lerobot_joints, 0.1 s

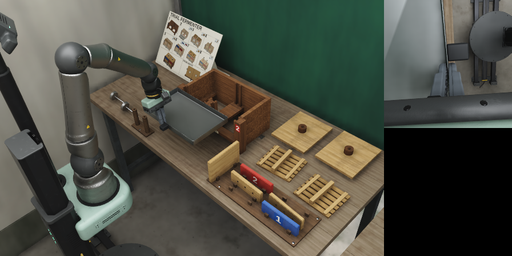R joints -20 5 -9 127 -13 51 108, 392 26 186, -1 -20 -98, -100 -2 2, 3. Torso joints 503. Base. Camera -274 -1039 1234, 45 60 -66, 74 -66 -9
{"j1.pos": -19.6, "j2.pos": 5.4, "j3.pos": -8.7, "j4.pos": 127.4, "j5.pos": -13.5, "j6.pos": 51.2, "j7.pos": 108.3, "grip.pos": 2, "t1.pos": 503.4, "forward.pos": 0.0, "left.pos": 0.0, "turn_left.pos": 0.0}

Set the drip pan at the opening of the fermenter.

{"j1.pos": -19.7, "j2.pos": 10.1, "j3.pos": -9.2, "j4.pos": 130.5, "j5.pos": -15.3, "j6.pos": 43.3, "j7.pos": 112.7, "grip.pos": 0, "t1.pos": 503.5, "forward.pos": 0.0, "left.pos": 0.2, "turn_left.pos": 0.0}
